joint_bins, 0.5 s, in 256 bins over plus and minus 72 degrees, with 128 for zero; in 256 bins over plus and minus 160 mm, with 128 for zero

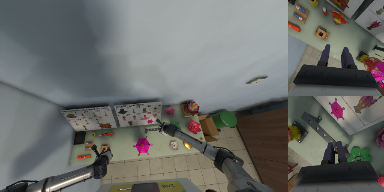R joints 4 35 -59 90 26 -42 -6, 298 -161 138, 20 31 -93, 83 -55 0, 12. L joints -6 57 -75 122 -18 -73 -69, 147 280 240, 38 16 -91, 39 -92 0, 34. Torso joints 732. Base. Camera 219 -3 1058, 40 -2 -91, -6 -100 0

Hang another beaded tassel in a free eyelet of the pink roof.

124 138 132 169 122 100 141 22 128 128 128 128 128 128 128 92 128 128 128 128
